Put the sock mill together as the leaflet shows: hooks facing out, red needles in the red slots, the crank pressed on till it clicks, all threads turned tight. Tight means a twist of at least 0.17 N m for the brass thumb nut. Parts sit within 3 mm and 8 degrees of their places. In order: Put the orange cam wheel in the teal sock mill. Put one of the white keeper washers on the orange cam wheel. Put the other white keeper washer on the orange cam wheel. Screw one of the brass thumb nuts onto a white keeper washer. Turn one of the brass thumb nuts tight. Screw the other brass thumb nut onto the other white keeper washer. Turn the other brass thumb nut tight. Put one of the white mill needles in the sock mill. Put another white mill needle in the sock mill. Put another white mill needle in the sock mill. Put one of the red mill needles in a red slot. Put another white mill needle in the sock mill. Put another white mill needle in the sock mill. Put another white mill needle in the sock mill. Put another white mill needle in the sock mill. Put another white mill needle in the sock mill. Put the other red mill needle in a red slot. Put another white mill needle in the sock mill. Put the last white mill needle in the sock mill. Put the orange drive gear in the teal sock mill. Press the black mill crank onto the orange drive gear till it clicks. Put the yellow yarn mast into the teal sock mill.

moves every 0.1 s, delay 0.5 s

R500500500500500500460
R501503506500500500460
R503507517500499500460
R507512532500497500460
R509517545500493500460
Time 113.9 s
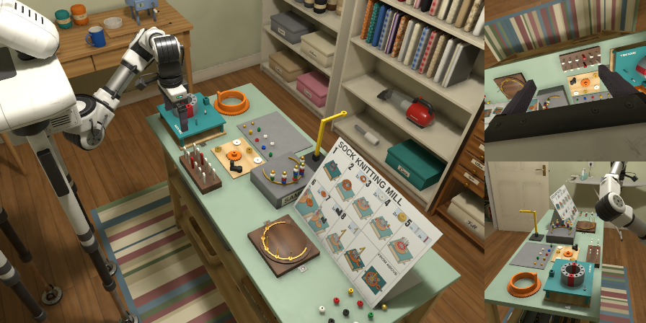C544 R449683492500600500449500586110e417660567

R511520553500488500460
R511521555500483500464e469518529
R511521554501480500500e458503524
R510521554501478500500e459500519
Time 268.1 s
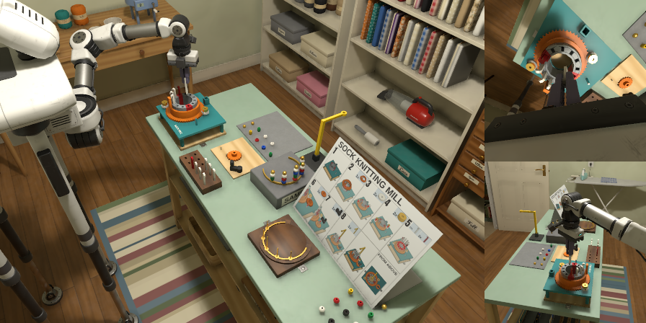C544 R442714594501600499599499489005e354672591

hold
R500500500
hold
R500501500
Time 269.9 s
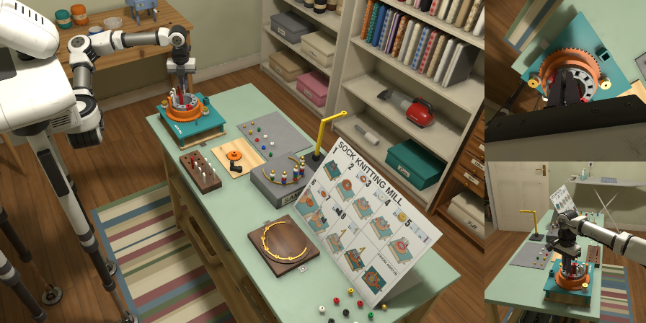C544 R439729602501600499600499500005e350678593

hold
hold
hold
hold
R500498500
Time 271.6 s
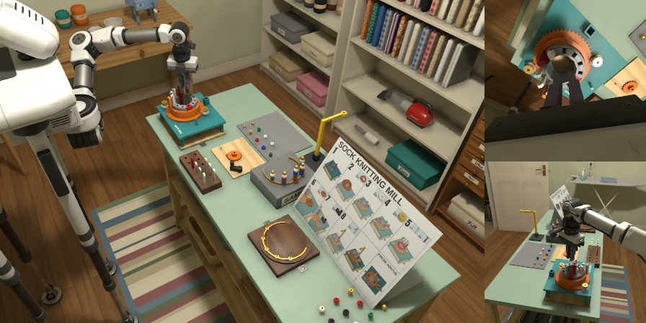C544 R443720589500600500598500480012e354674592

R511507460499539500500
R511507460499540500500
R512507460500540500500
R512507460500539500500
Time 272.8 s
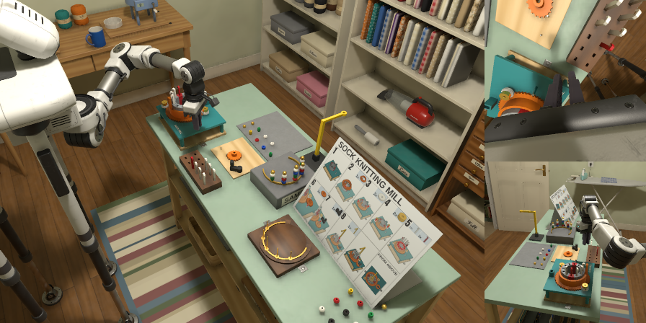C544 R458729537500600499462499407012e389685594

R505519485
R502514495
R500508500500500499500
hold
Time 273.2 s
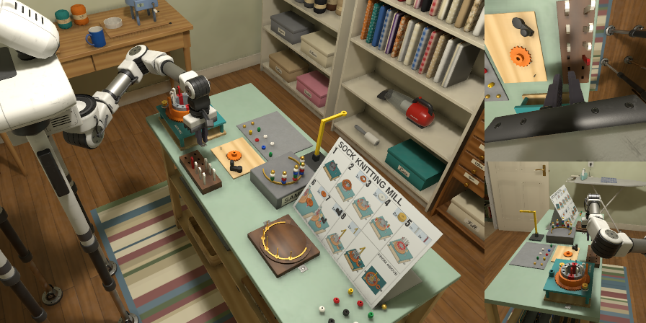C544 R463733520499600499420499439012e406686588

hold
hold
R500500500
R500501500
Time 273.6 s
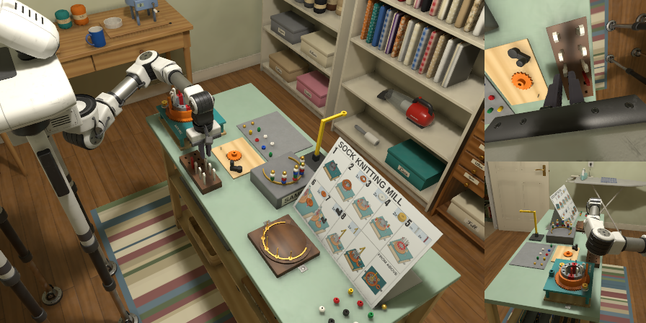C544 R466741512499600499414499449012e413690584

R500505500
R500509500
R500514500
R500517500
R501514500
R500509500
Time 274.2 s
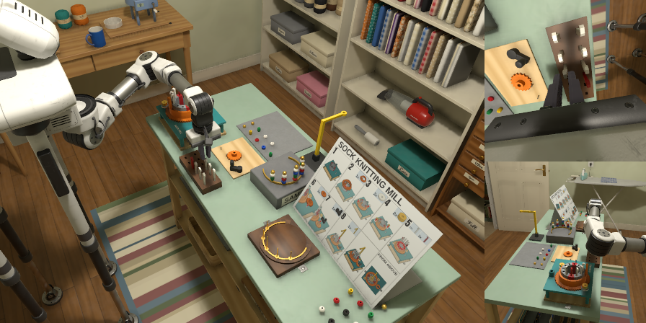C544 R466741512500600499414499449012e413690585

hold
hold
hold
R500500500500500500488
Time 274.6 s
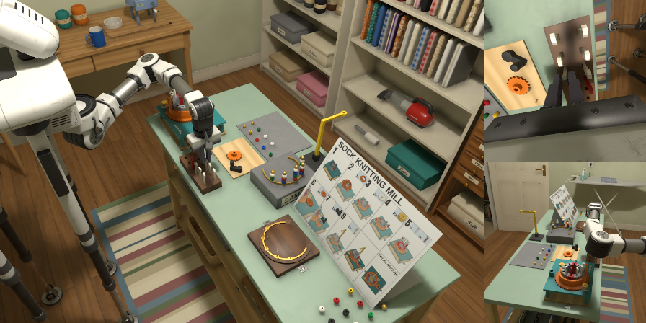C544 R466747512500600499414499449012e413693585

hold
hold
hold
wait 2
R500494500
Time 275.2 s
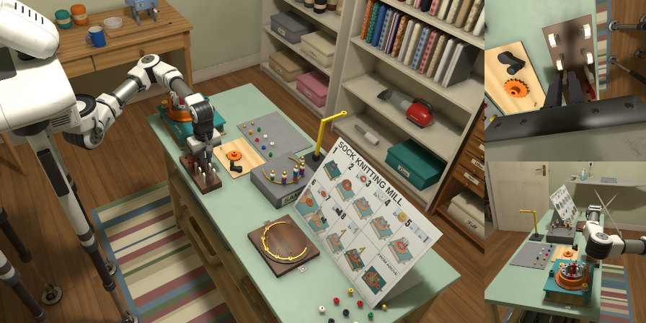C544 R466749512500600499414499449012e413694585

R500483500
R499471505500497500500
R497463514499494500500
R494463527499487500500
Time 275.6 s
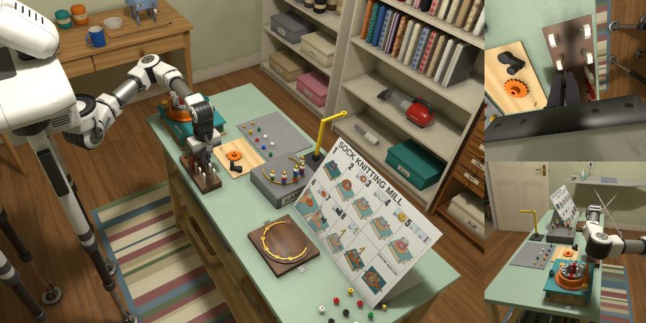C544 R466749512500600499414499449005e413694585

R491470538500477501500
R489478544500470501500
R490484545500467501500
R490488546501465500500e462493511
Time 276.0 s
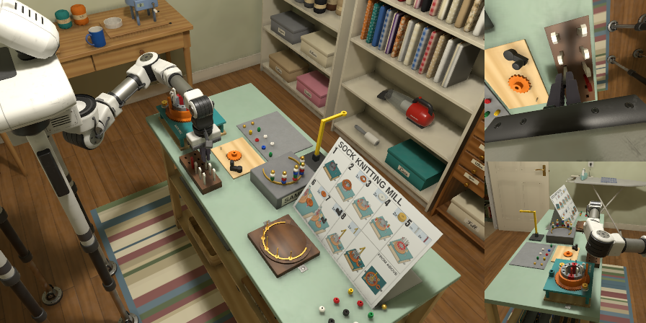C544 R466742513500600499415499448005e412690585

R490490546501465500500e463493508
R489490545500465500500e462491506
R490489545500465501500e466489503
R490489545501465501500e467490502
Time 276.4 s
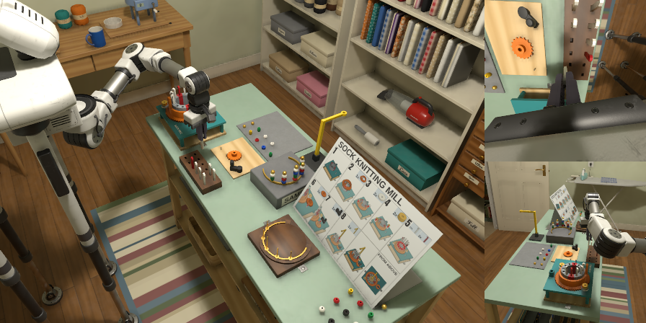C544 R462729527500600498434499424005e399684590

R490489545501465500500
R490489545500465500500
R489489546500465500500
R489489546501465500500
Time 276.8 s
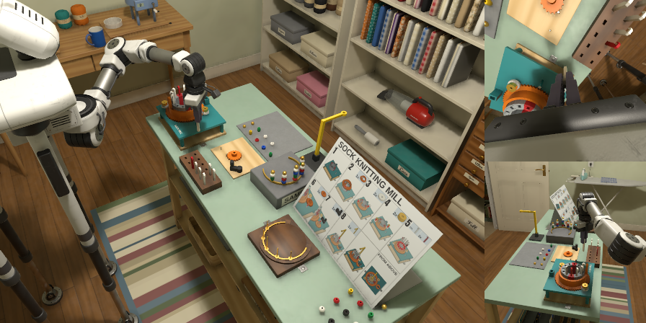C544 R457724547500600498481498402005e382680594

R490489545501465500500
R490490546500468500500
R490491547500473500500
R490496541501481500500
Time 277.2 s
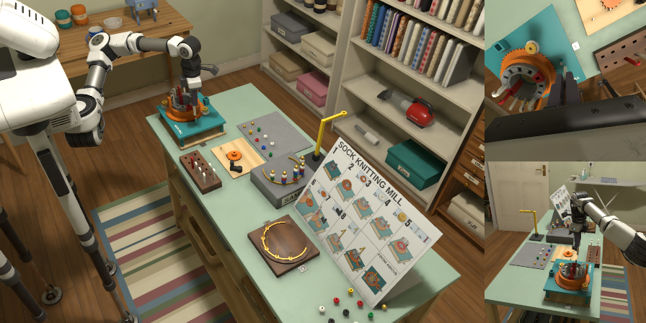C544 R453719566500600498534498406005e369676594

R492506531501490501500
R496514520501496501500
R499515509500499500500
R500511501
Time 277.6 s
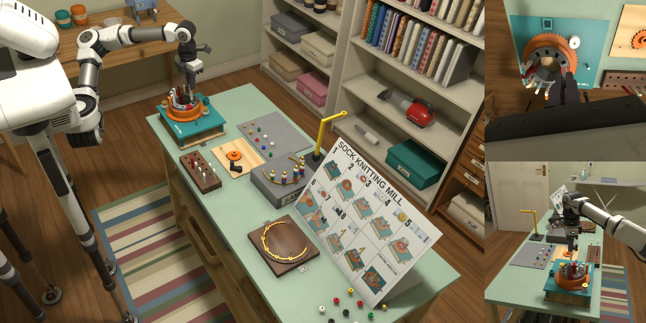C544 R448715586500600498576499435005e360672592

hold
hold
R500500500
hold
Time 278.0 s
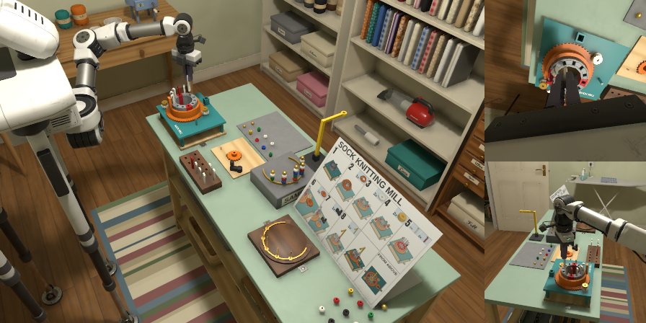C544 R445717600500600499587500450005e357672592

R500501500
R500502499
R500503499
R500504500
R500507500
R500510500
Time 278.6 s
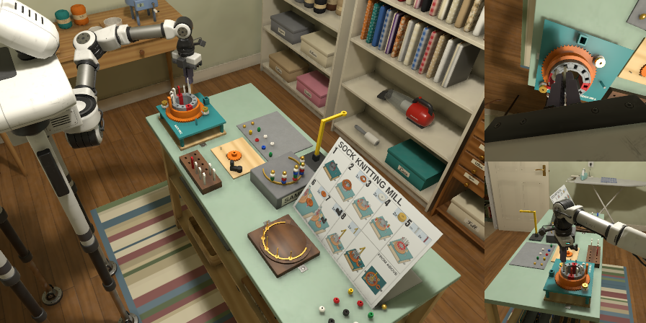C544 R445719600500600499587499450005e357674592

R500513500
R500517500
R500516500
R500512500
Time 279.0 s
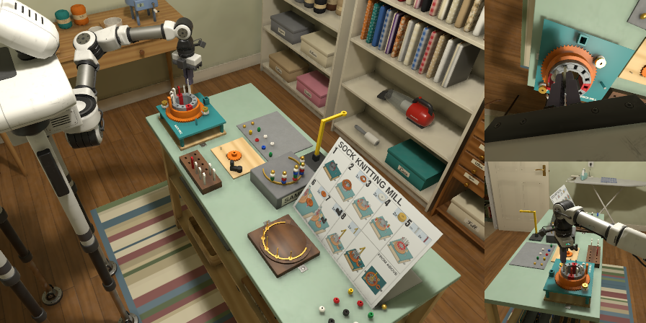C544 R445721600500600499587499450005e356674593

R500506500
hold
hold
R500501500500500500510
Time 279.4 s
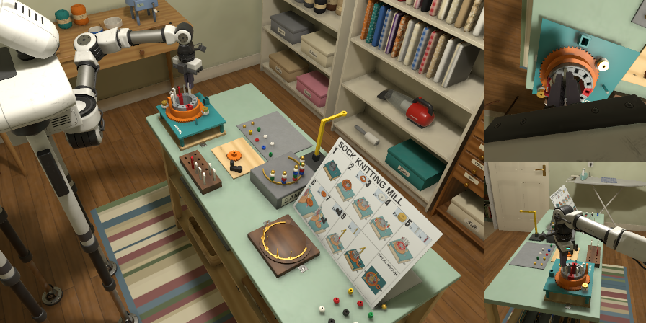C544 R445726600500600499587499450005e356677593

R500501500500500500507
hold
hold
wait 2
R500493500
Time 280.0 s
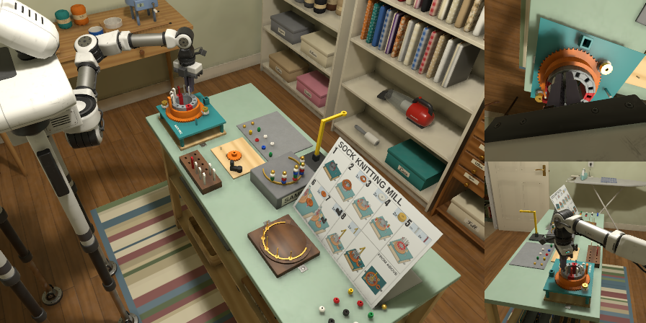C544 R445729600500600499587499450005e356678594

R500483500
R501477495
R502477486500502500500
R504485473500508500500
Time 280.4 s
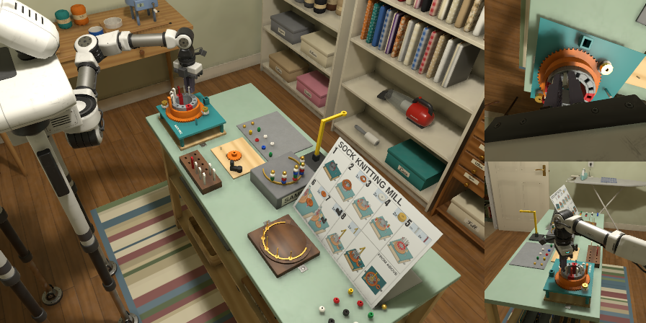C544 R445730600500600499587499450012e356678594

R505496459500517500500
R506505452500525500500
R506508451500531500500
R506508453500535500500e516512506
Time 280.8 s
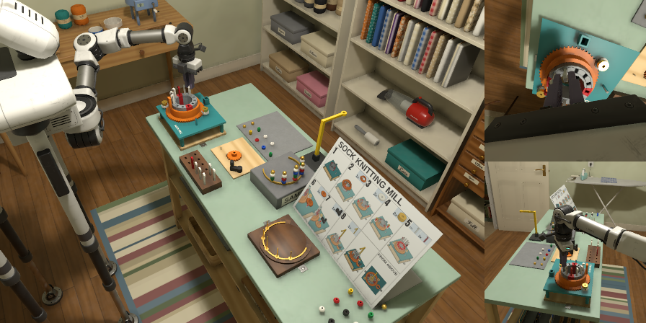C544 R445724599500600499587499450012e356675593

R506508453500536500500
R506508453499535500500
R506508453499535500500
R506508454499536500500
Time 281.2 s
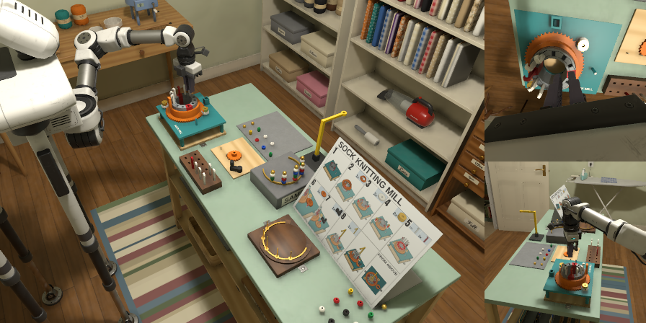C544 R447721584500600499573499432012e358674592

R506508454500536500500
R506508453500535500500
R506508453500535500500
R506508453499535500500
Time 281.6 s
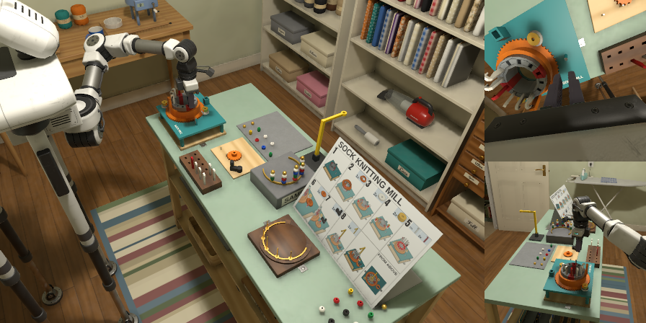C544 R450724563500600500529500404012e366678595

R506508453499535501500
R505508452500534500500
R506509451500531500500
R506513455499524500500
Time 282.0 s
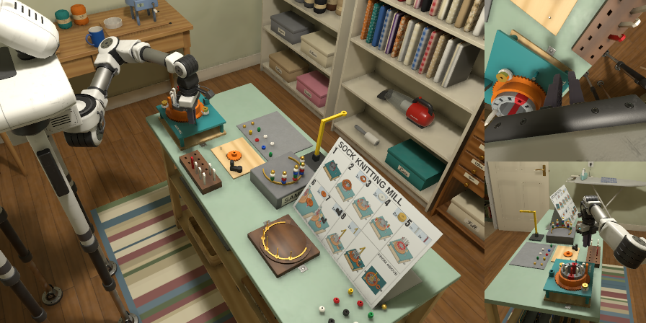C544 R452728543500600500475500403012e380681595

R505519463499515500500
R502521476500507500500
R501517490
R500511498
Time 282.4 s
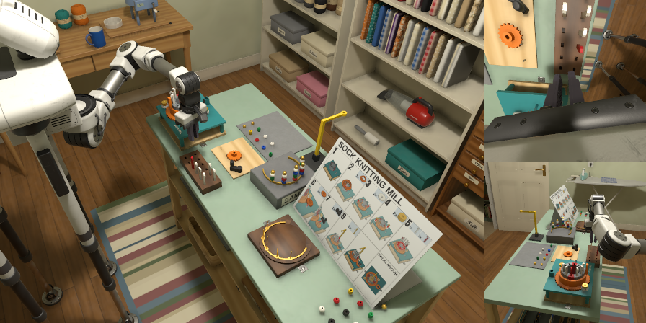C544 R455731523499600500430499429012e397684591

R500505501
hold
hold
hold
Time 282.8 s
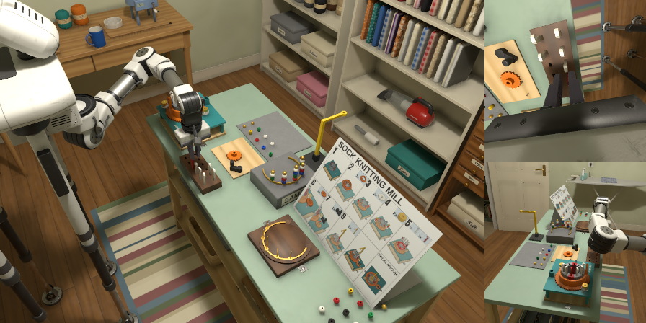C544 R457738507499600500414499449012e412686585

R500504500
R500510499e501508502
R501515500e502512502
R500517500e501510502
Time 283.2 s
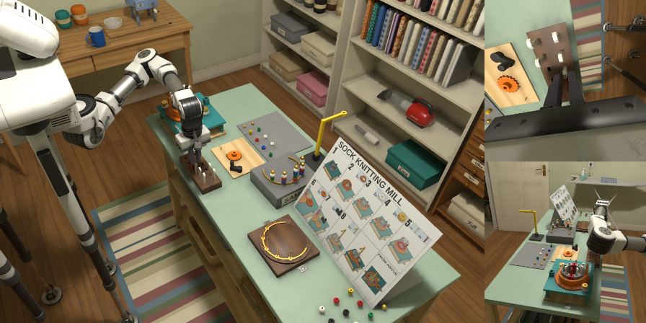C544 R457741507499600499414499449012e412688585

R500513500
R500508500
hold
hold
R500500500
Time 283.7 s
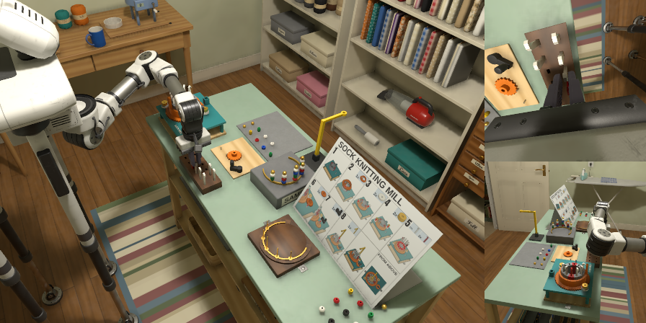C544 R457745507499600499414499448012e413690585

hold
R500500500500500500488
hold
hold
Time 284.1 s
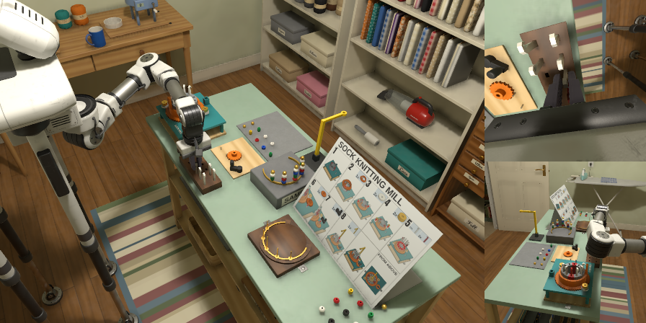C544 R457749507499600499414499449012e413692585

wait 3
R500498500
R500490500
R501480501
R504473508500499500500
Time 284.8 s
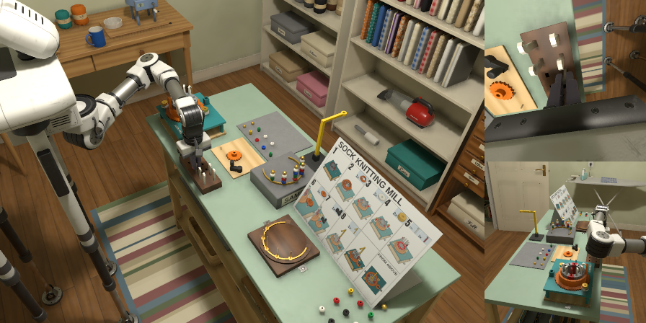C544 R457749507499600499414499448005e413692585

R508471517500496500500
R513475531499489500500
R517481543500483500500
R517485549500478500500
R514486549501474500500
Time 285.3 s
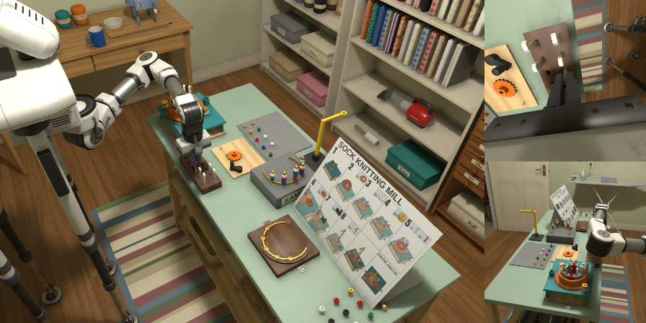C544 R457745507499600499414499448005e413690585

R510486549501472500500
R507486549501472500500
R504486549500472500500
R500485549500472500500
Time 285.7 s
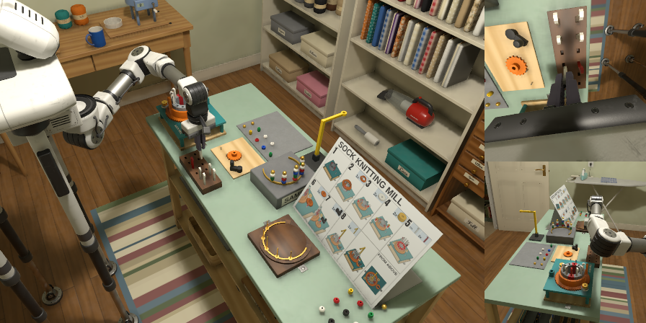C544 R463734519499600499423499436005e405686588

R496485549501472500500
R493486548501472500500
R489486548500472500500
R486486548500473500500e474495503
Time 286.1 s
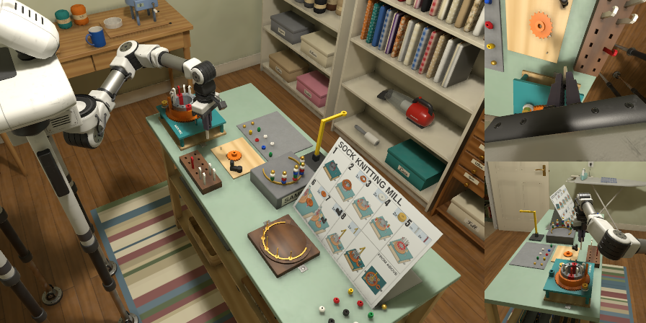C544 R467728541499600499454499411005e394682591

R482486546500473500500
R480487545501474500500
R477488543501478500500
R476492540500484501500
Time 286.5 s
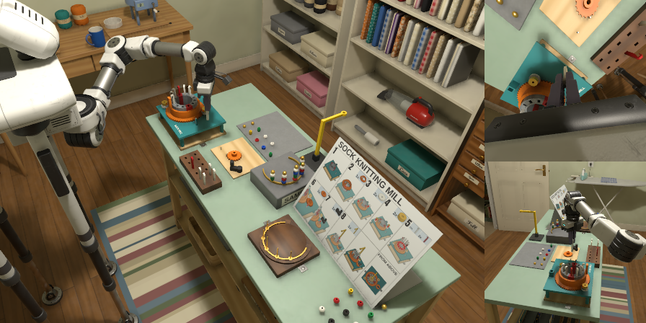C544 R466722562500600499495499400005e383679593

R480501531500490501500
R486511520
R493515509501499500500
R498513503
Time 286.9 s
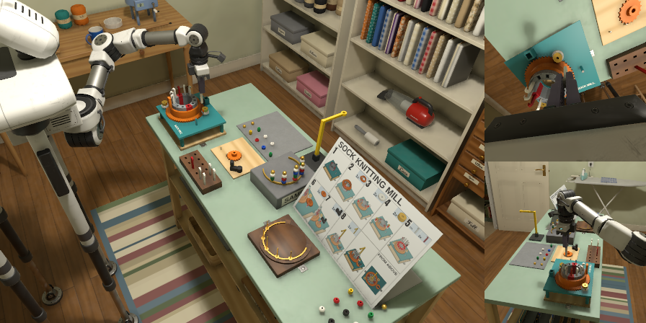C544 R458716582500600498535499406005e371676594

R500507500
hold
hold
R501501500
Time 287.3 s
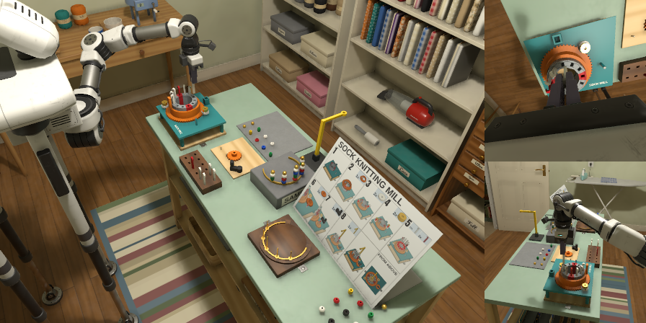C544 R450716595500600498550499413005e362676594

R501503500
R500505500
R500506500
R500508500
R500511500
